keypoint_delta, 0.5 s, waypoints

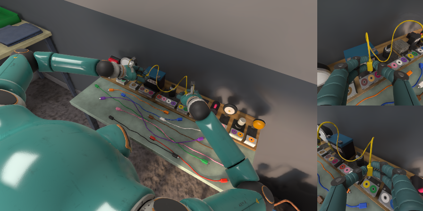R 162 584 565, -2 52 86, 99 -8 7, 8, tips 0 -14 144, 12 10 146, -12 12 146. L -39 577 675, 70 53 48, 51 10 -85, 8, tips 0 13 144, 12 -11 146, -12 -13 146. Base. Camera 729, 4 77 64, 100 -5 0

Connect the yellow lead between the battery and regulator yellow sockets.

R498566484502446524487447522t500508497i500495497m500494498 L487564489520447518527449504t500493497i500506498m500508497 B500500500
